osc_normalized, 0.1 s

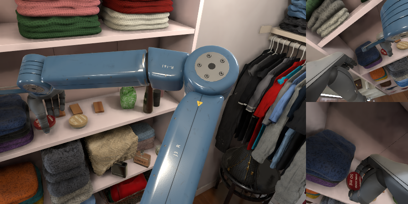R 668 -131 1558, 3 0 -100, 100 3 3, 62, tips 21 25 176, 30 110 178, 5 107 178, -17 103 173, -39 105 155. L 470 34 1688, 0 0 -100, -94 -34 0, 136, tips 21 16 175, 30 -148 177, 6 -149 178, -18 -150 173, -40 -147 146. Camera -38 -232 2057, 77 -35 -53, -37 -93 7

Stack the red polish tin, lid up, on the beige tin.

[0.005, -0.040, 0.002, 0.000, 0.000, 0.000, 0.30, 0.000, 0.000, 0.000, 0.000, 0.000, 0.000, 0.000, 0.000, 0.000, 0.000, 0.000, 0.000, 0.000, 0.000, 0.000, 0.000, 0.000, 0.000, 0.000, 0.000, 0.000, -1.00, 0.000, 0.000, 0.000, 0.000, 0.000, 0.000, 0.000, 0.000, 0.000, 0.000, 0.000, 0.000, 0.000, 0.000, 0.000]
